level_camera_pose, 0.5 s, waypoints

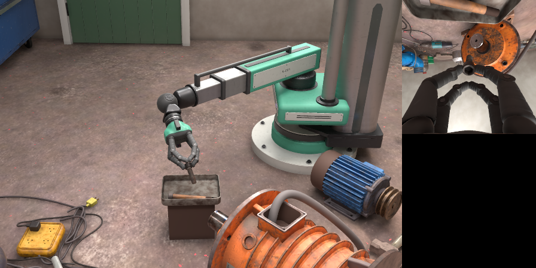R -50 862 1275, 30 42 -86, 95 -10 29, 16, tips 19 -16 146, 18 16 146, -18 4 146, -18 -5 146. Camera 1184, 0 51 86, 100 1 0
R487716569530542414595490529016t500500500i500500500m500500500r500500500

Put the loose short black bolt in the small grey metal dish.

R502728586519562424597500524001t500521490i500467481m500467478r500533478
